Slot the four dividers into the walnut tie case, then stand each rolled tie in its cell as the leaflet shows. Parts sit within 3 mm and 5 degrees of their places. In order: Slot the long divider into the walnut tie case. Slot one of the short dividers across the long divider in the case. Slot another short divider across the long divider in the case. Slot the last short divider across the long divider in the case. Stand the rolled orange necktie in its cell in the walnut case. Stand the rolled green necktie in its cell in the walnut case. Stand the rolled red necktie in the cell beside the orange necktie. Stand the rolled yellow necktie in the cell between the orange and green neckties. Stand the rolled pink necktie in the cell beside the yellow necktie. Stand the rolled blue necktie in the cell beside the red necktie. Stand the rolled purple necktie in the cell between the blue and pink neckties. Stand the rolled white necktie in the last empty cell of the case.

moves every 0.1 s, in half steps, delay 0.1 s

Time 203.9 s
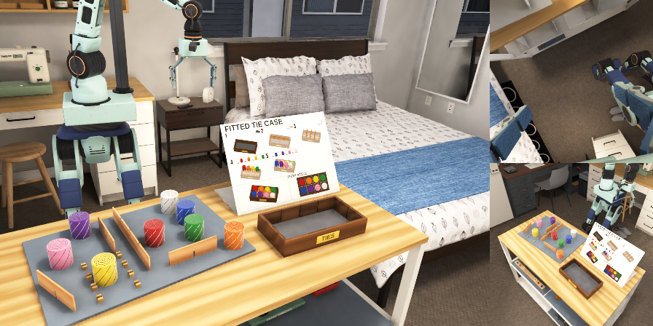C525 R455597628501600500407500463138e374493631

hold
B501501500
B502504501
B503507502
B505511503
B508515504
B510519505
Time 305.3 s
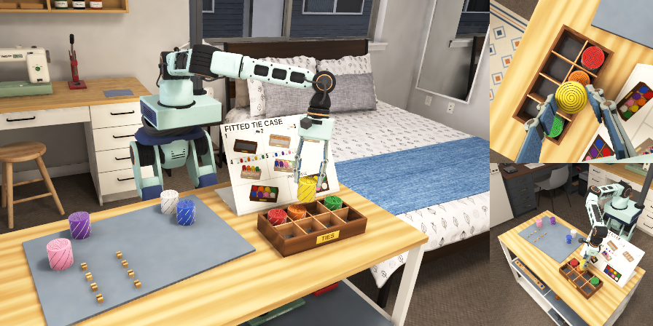C525 R556633516492597477405500530054e476558551

R524518512
hold
hold
hold
R502518499
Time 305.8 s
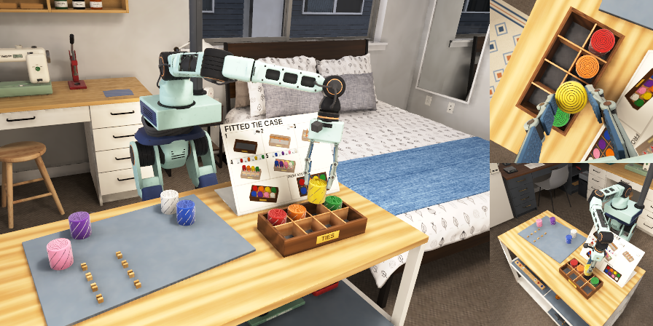C525 R563637520493597477405500530054e482561553

R501536498
R501550498
R500554500
R501554502e503534495
R501550502
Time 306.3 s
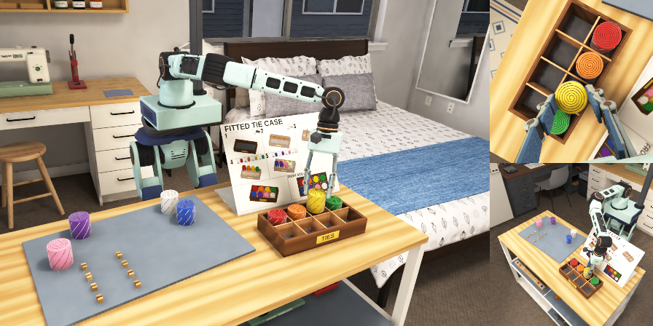C525 R563646519493597477405500530054e483565553

R500540500
R500528500
R498516501
hold
hold
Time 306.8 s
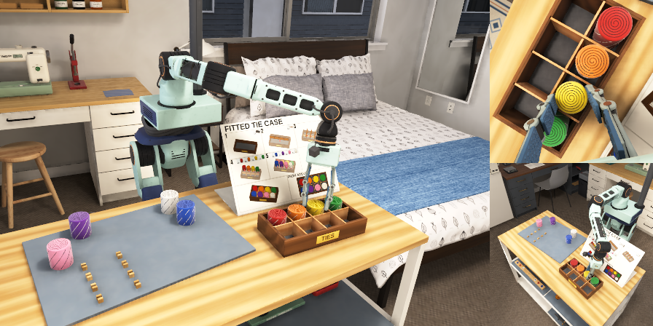C525 R563656519493597477405500530054e483571553

R500500500
hold
hold
hold
R500500500500500500522
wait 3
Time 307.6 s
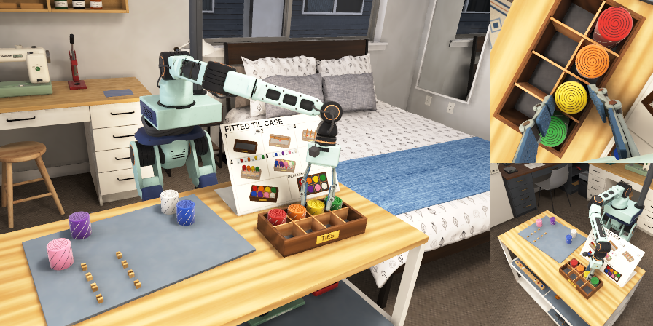C525 R563656519493597477405500530070e483570553

hold
hold
R499490498
R498466499
R481446493
R447444481e446464475
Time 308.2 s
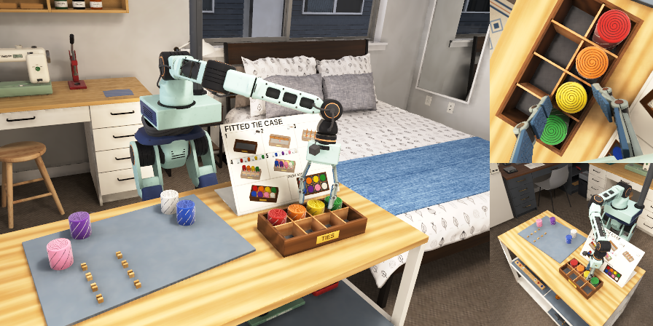C525 R563653519493597477405500530076e483569553

R415458469
R401476464502496499500
R396488462502492501500e399474471
R395498462502494501500e404486476
R396502462502496501500e404492482
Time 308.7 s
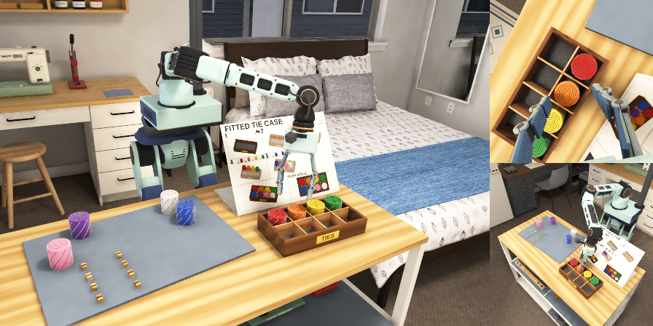C525 R542643512494597476404501527076e461559545

R397500464502496501500e408490490
R396500462501496502500e408488496
R396500462500496500500e409490500
R396500462502496501500e412492505
R397502464502496501500e415498508
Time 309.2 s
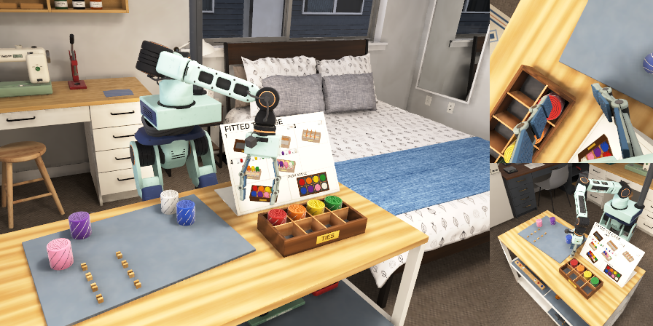C525 R514643501495597477403501523076e435556542

R395502462502496501500e416500512
R396500462500496500500e420496517
R396500462500496500500e425496520
R395502464501496502500e429502521
R399502463502496501500e436500523
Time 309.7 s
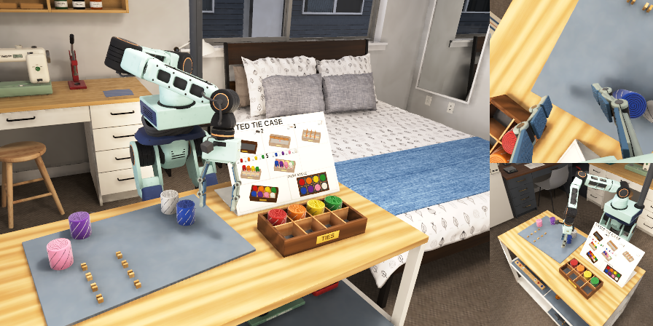C525 R482643490496597477402500518076e408555548

R398500461502496499500e438502525
R396500462500496500500e439504527
R396502462500496500500e445510525
R396502462501496502500e452512523
R395500462501496502500e455510525
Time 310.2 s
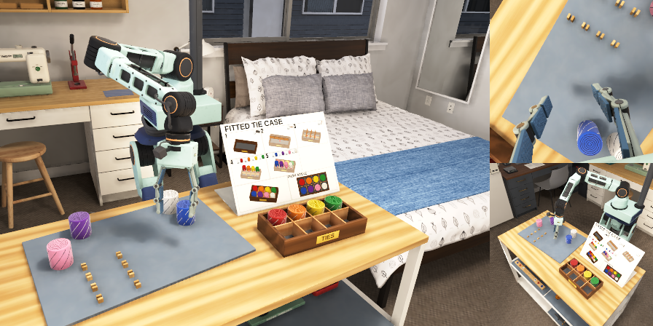C525 R457644481497598478401500514076e395557553

R395500462500496500500e459510524
R395500462500496500500e464516520
R395500462500496500500e468518519
R399500463500496500500e475518515
R399502463501496502500e482518511
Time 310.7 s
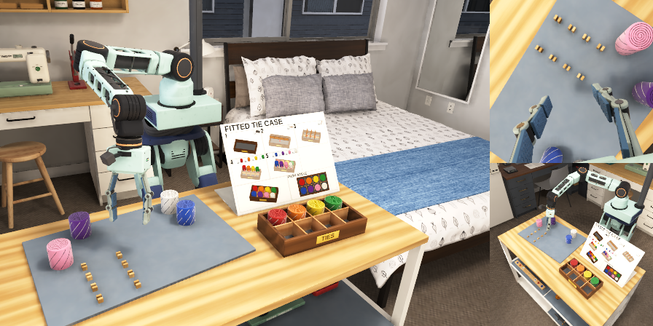C525 R429644470499598479400501510076e384561559

R395502462499496502500e487518506
R398502461498496501500e492520502
R397506464500496500500e500528494
R404512466501496502500
R429520474
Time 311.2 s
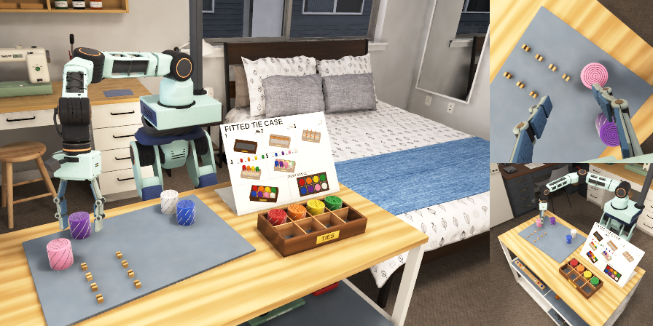C525 R398645459500598480400501505076e382569559

R456518481
R479512491
hold
hold
hold
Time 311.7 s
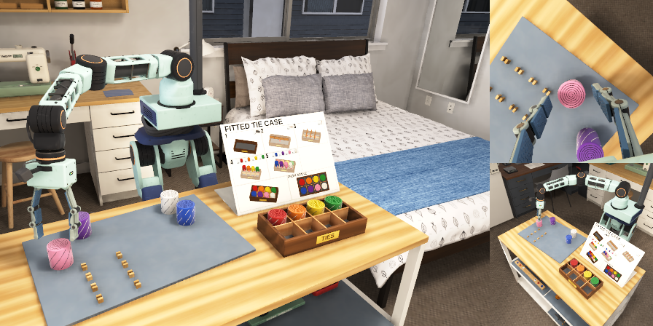C525 R389648456499598480400500504076e384571558

R500516500
R502532499
R502538499
R502530499
R500518500
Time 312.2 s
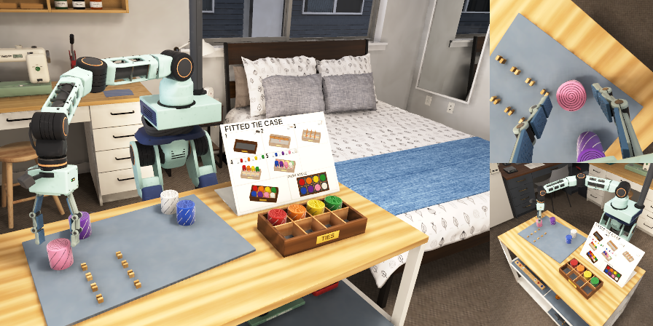C525 R390654456499598480400500505076e384574557

hold
hold
R500500500500500500460
R500500500500500500460
R500500500500500500460
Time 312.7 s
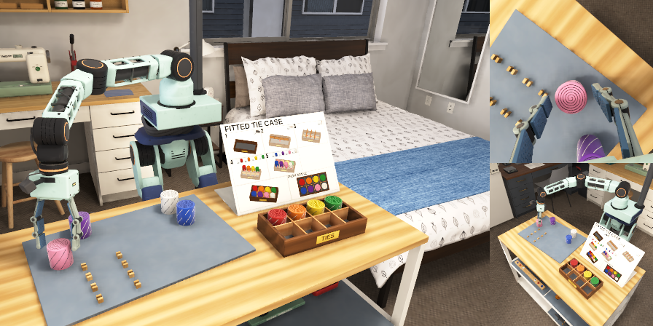C525 R390655456499598479400500505076e384574557

R500500500500500500460
R500500500500500500460
R500500500500500500490
R500500500500500500490
R500500500500500500490
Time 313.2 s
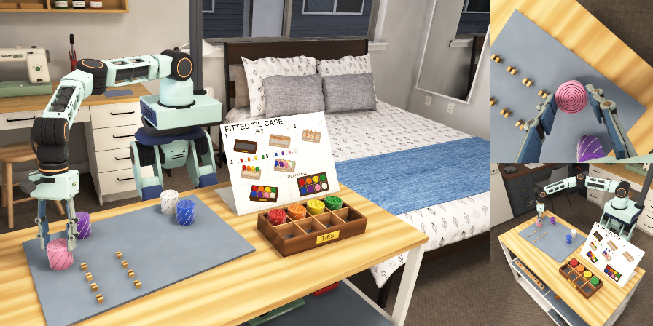C525 R390655456499598479400500505054e384574557

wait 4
R500472500e497492503
R500440500e496474507
R507414502e499460504
R522404504
R551418513500498500500
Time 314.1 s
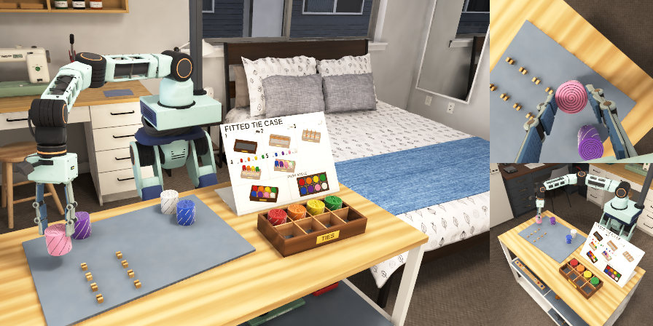C525 R391641456499598479400500505054e384569558

R580444522500496500500
R596470526500492500500e500472506
R605488528501490498500e506484498
R607498527501490498500e511486495
R607500527501492498500e516486491
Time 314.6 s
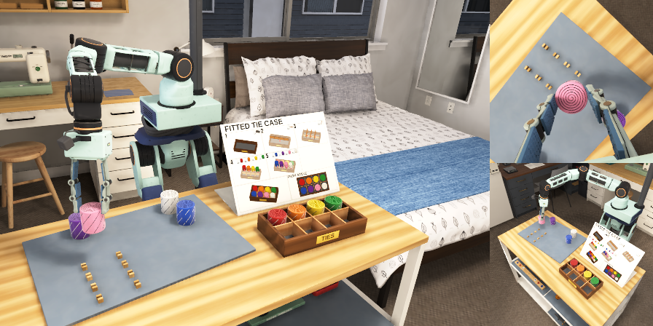C525 R414631462500598479400500499054e384559560

R609500529501492498500e522488488
R607500529502492499500e527490484
R607500529500492500500e530492482
R609502529500492500500e534494480
R609502529500492500500e540494479
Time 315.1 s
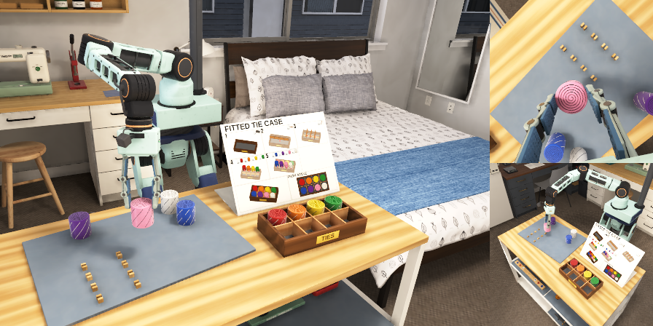C525 R444631470501598479400500491054e390555557

R605502528501492498500e544492478
R605502528501492498500e548494477
R605500528500492500500e551498476
R607500529500492500500e556500477
R607500529499492498500e560498478
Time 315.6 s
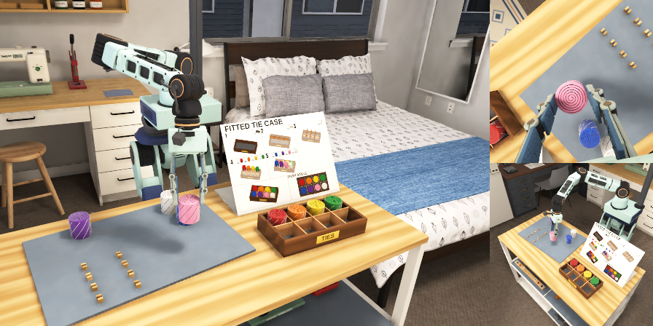C525 R476631479503598480401500483054e406553549

R609500529499492498500e565500478
R607500527500492500500e569502479
R607502529500494500500e573506480
R609502529499494498500e576506484
R607502527499492498500e577508487
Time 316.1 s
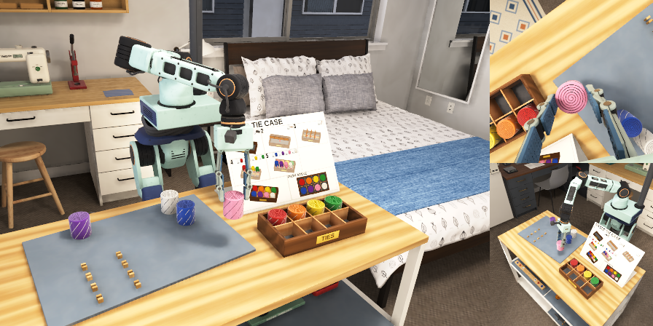C525 R505632487505598480403500477054e425554544

R605500528499492498500e580508491
R605500528499492498500e583508494
R607502529499492498500e587510499
R607502527498492501500e590514505
R607502527498492501500e594514510
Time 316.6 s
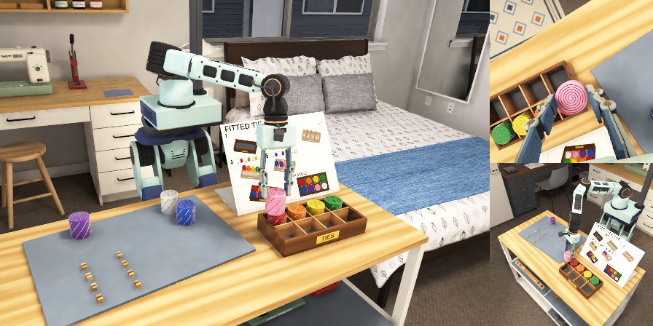C525 R534632494506598481405500470054e449557543

R607500529499492498500e597512515
R607502529499492498500e597520522
R607506527498490499500
R602510526498492499500
R580518522498494499500
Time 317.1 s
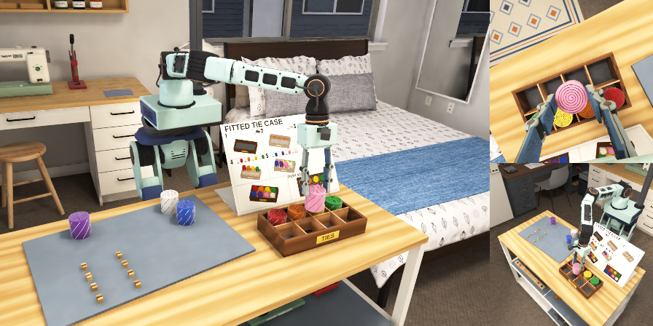C525 R560633501508598482407500463054e472561548

R556524514
R526518505
hold
hold
hold
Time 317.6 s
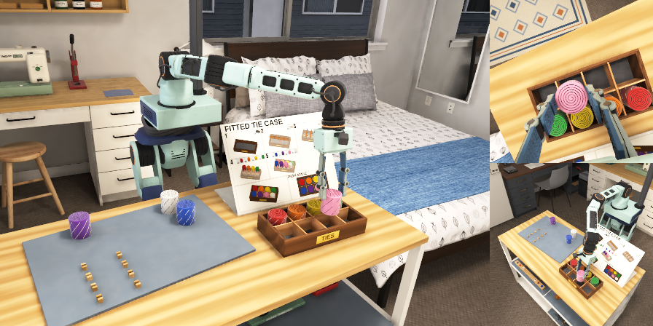C525 R570637504508598481408500461054e485565554

R501518498
R501536498
R501548498
R502552499e501534498
R500552500500500500500
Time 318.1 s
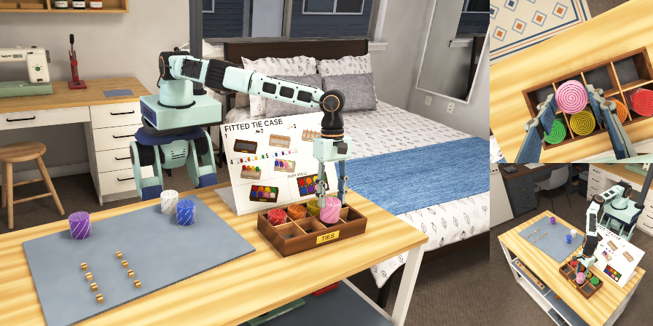C525 R571645503508598481408500461054e485569554

R500552500
R500540500
R501528502
R498512501
hold
